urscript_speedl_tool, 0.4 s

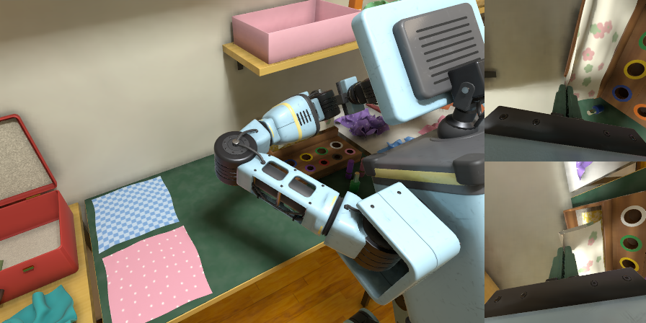R 280 545 986, -37 57 73, 25 82 -51, 2. L 116 545 903, -37 57 73, 27 82 -51, 2. Base. Camera 762, -4 63 78, 100 7 0

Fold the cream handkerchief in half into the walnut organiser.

speedl(in_tool([0.004, -0.065, 0.100, 0.00, 0.00, 0.00]), a=5) # right
rq_move(255) # right
speedl(in_tool([0.004, -0.067, 0.098, 0.02, 0.01, 0.01]), a=5) # left
rq_move(255) # left
set_base([0.000, 0.000, 0.000])
